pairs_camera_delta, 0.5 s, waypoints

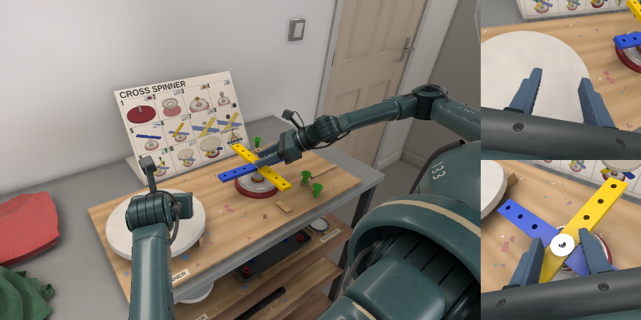R 62 -3 894, -83 39 40, 15 -53 84, 45. L -158 93 672, -9 3 100, 99 -5 9, 47. Base. Camera 588, 3 -84 -54

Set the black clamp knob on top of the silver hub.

R: position x=+44 y=-52 z=+25 rotation rx=-1.7 ry=+6.1 rz=-1.3 | L: position x=+38 y=-32 z=+51 rotation rx=+2.7 ry=+19.0 rz=+11.0 | base forward=+0 left=+0 turn_left=+0.0
